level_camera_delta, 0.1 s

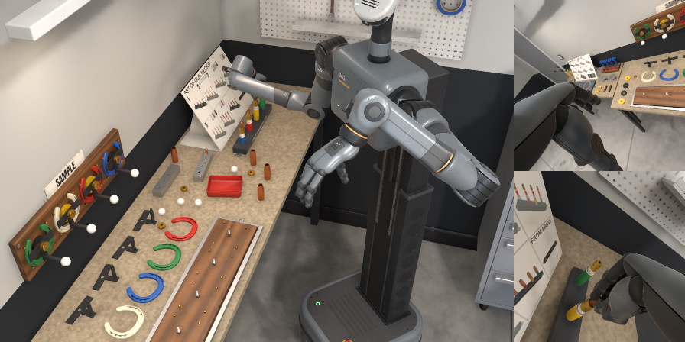R -51 1303 2146, -1 100 1, 56 0 83, 0, tips 11 41 122, 24 52 124, 6 51 122, -13 41 59. L 128 888 1044, 0 100 0, 90 0 44, 96, tips 17 13 122, 29 -106 123, 6 -107 125, -18 -107 121. Base. Camera 2318, -2 63 78, 100 3 0

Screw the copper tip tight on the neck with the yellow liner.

R504497501500501500518t505488502i501513501m500514503r500500507 L502500500500500500500 B500500500
